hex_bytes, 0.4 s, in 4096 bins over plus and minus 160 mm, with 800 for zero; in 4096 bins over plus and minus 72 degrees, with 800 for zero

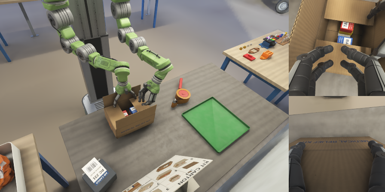R -79 798 693, 2 100 1, 87 -2 50, 126, tips 19 -74 147, 18 74 147, -18 75 146, -18 -71 147. L 46 753 644, -42 85 -33, -62 0 78, 15, tips 18 16 146, 18 -15 147, -18 -15 147, -18 16 147. Base. Camera 910, 5 73 68, 100 -7 0

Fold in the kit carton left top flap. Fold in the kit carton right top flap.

8067FF8048108048030008008008008008008008008008008007F1802A545B961F9717FA391E078008008008008008008008008008007EF7FF800800800
